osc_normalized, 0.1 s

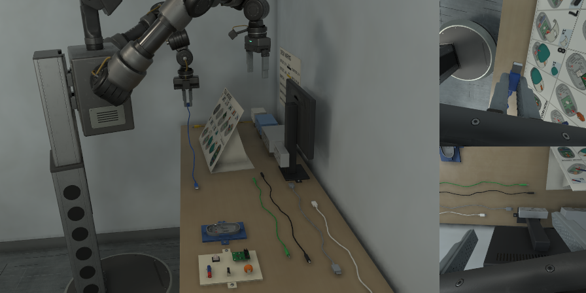R 565 -285 455, 0 0 -100, 0 100 0, 110. L 423 141 253, 0 0 -100, 95 -30 0, 13. Base. Camera -64 -1618 755, 31 88 -37, 93 -35 -4

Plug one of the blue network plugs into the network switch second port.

[0.000, 0.000, 0.000, 0.000, 0.000, 0.000, -1.00, 0.021, 0.064, 0.130, 0.004, 0.000, -0.019, 1.00, 0.000, 0.000, 0.000]
